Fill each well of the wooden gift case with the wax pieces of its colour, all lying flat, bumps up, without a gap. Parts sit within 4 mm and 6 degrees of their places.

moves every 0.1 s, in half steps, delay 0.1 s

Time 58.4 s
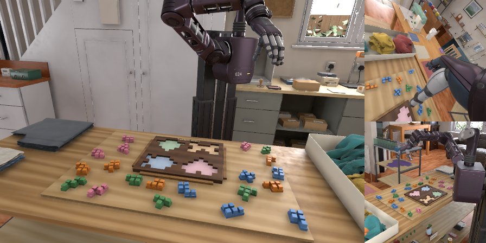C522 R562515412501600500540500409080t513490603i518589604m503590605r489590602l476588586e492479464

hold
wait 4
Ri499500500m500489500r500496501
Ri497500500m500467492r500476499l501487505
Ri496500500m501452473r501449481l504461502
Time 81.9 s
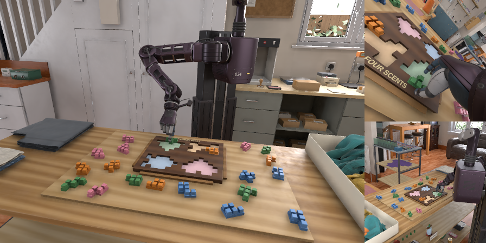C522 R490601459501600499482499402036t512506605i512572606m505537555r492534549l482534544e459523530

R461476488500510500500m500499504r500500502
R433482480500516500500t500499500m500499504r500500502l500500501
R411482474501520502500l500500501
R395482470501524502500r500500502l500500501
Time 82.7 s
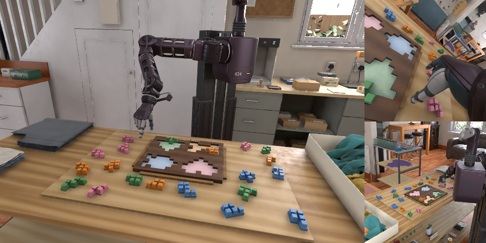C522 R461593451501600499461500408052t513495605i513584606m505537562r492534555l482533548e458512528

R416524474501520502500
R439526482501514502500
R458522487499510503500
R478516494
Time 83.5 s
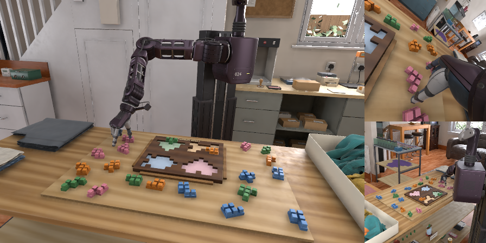C522 R441600445500600499447499415052t513495605i513584606m505537562r492534555l482533550e457515519

hold
R502500499
R502502499t500505500i500496500
R504508498t500511500i500489500
R504516498502500499500t500511500
R504522498t500510499i500491499
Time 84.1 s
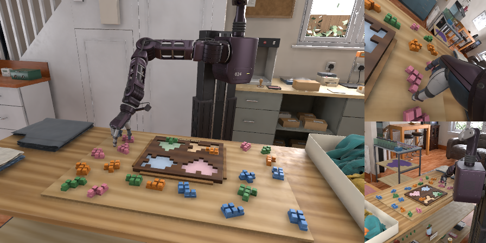C522 R441601446500600500447500415041t513502605i513576606m505537562r492534555l482533550e457516519

R504522498t500510500i500490500
R504516498t500503500i500496500
R503510501t500498500i500496500
R503506501t500502500
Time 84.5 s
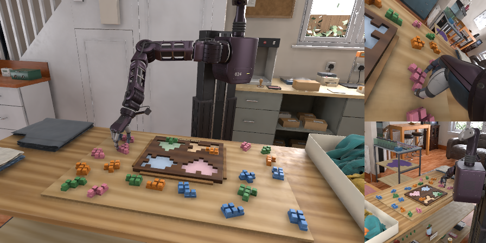C522 R441605445500600500447500415031t512509605i513569606m505537562r492534555l482533550e457518517

Rt501508499i501492499m500500498r500500498l500500499
Rt501513499i501488499m500500497l500500498
Rr500500497
Rt501513498i501487498m500500497l501500498
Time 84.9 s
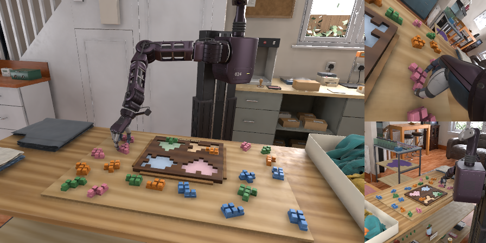C522 R441606446500600500447500415029t513510604i513567605m505537560r492534554l482533549e457518517

R502496499i501487498m500500497r500500498l501500498
R502488499r500500498
R504474498m500500497r500500498l500500498
R504458500
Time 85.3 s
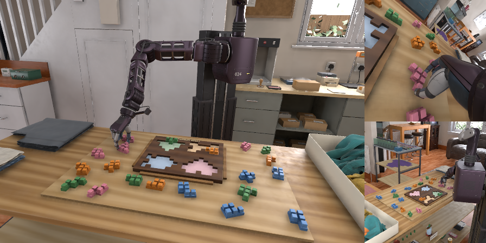C522 R441605445500600500447500415029t513510604i513566605m505537557r492534551l483533547e457518517

R513454495504492498500t500513499m500500498r499500498l500500498
R531462487514476492500m500500498r499500498
R552472474524460490500e509438432
R571476462532448489500e512454424
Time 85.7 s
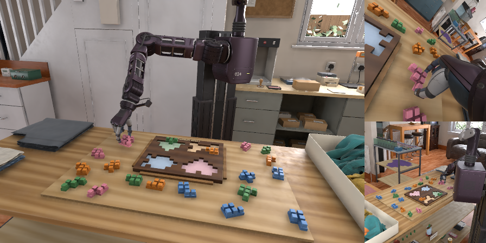C522 R444597444503600506455507411029t512510604i513566605m506537554r492534549l482533545e458510515

R588472455537436489500t501513499m500501499r500501499l500501499e510484435
R608468453537422491500e508512441
R623466452535412496500e508532441
R629470451526408500500
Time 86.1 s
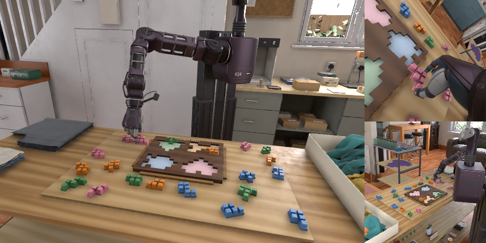C522 R461591437500595530498530405029t512510604i513566605m505538553r492534548l482534544e460505503

R631476451516406502500r500501499l500501499
R627486452499406498500
R624496454488406492500
R621508457476408479500
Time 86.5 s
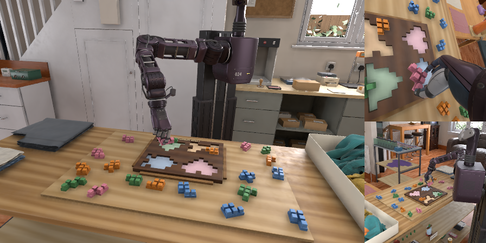C522 R485587427479593531553537424029t512510604i513566605m505538553r492535547l482535543e462512490

R616518461475412469500
R600526465477422464500
R582530469481434464500
R561530475485452469500
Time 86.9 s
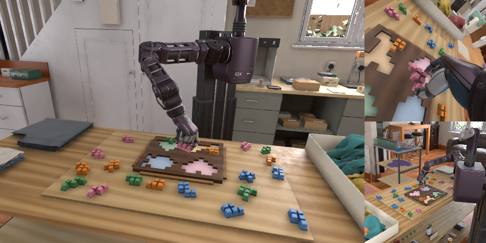C522 R506591419488599506592514462029t512510604i513566605m505538553r492535547l482535543e466518481

R541526483491468478500
R521524494495482489500
R508522499
R501516502
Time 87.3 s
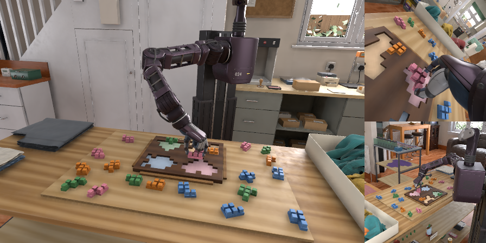C522 R514597416500600500598500481029t512510604i513566605m505538553r492535547l482535543e471524474

R501508502
hold
R503500501
hold
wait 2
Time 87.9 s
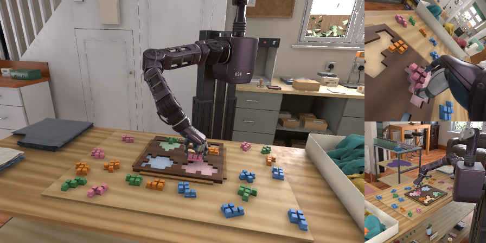C522 R514598416500600500598500481029t512510604i513566605m505538553r492535547l482535543e471525474

hold
hold
R502498504
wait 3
R503506501504500498500
R503514501506500498500
